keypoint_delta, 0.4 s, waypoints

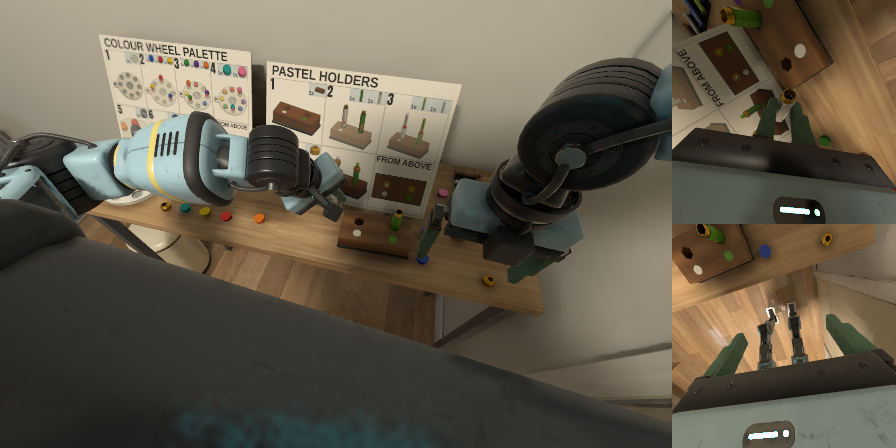R 179 321 164, 0 100 0, 95 0 -30, 110. L -2 422 358, 41 84 36, -80 52 -31, 20. Base. Head 17 55. Camera 537, 0 82 57, 100 0 0

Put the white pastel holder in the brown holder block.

R500500500 L501490513544487475507506472
